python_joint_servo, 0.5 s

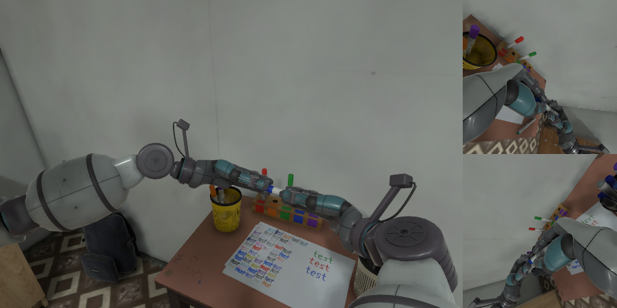R joints 16 25 -9 93 88 -60 50, 623 -124 250, -9 100 0, 81 7 -58, 7, tips 22 43 153, 34 72 155, 9 69 155. L joints 13 17 -24 105 48 -40 85, 617 -53 255, 16 -98 -6, -81 -17 56, 4, tips 23 -44 153, 33 -65 155, 9 -71 155. Torso joints 561. Base. Camera 182 -328 595, 68 58 -45, 64 -77 -2
right.servo_j([0.273, 0.441, -0.153, 1.630, 1.535, -1.042, 0.872])
right.gripper.move(0.007)
right.move_thumb(0.022, 0.043, 0.153)
right.move_index(0.034, 0.072, 0.155)
right.move_middle(0.009, 0.069, 0.155)
left.servo_j([0.233, 0.298, -0.419, 1.841, 0.836, -0.699, 1.480])
left.gripper.move(0.004)
left.move_thumb(0.023, -0.044, 0.153)
left.move_index(0.033, -0.065, 0.155)
left.move_middle(0.009, -0.071, 0.155)
torso.move(0.561)
base.move(0.000, 0.000, 0.000)

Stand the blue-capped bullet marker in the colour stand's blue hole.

right.servo_j([0.282, 0.481, -0.107, 1.576, 1.605, -1.090, 0.813])
right.gripper.move(0.036)
right.move_thumb(0.021, 0.028, 0.153)
right.move_index(0.034, 0.087, 0.155)
right.move_middle(0.009, 0.087, 0.155)
left.servo_j([0.227, 0.324, -0.409, 1.848, 0.868, -0.696, 1.468])
left.gripper.move(0.000)
left.move_thumb(0.024, -0.060, 0.148)
left.move_index(0.032, -0.058, 0.152)
left.move_middle(0.009, -0.062, 0.151)
